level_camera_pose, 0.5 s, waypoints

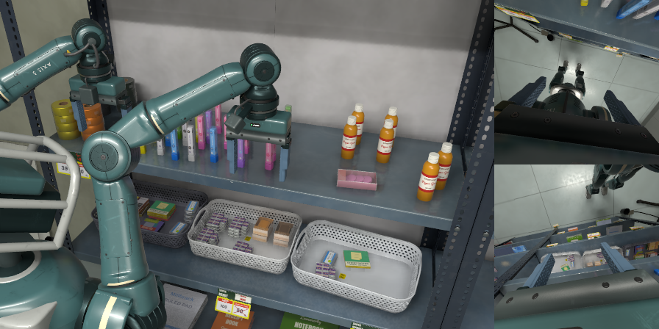R 22 464 757, 0 100 -1, -96 0 29, 88. L -318 465 935, 0 100 0, 95 0 -31, 110. Camera 1965, 0 51 86, 100 0 0
R505616439500600499404500529088 L420616484500600500595500469110

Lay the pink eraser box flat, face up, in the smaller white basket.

R520622455506597478403500474082 L405620489
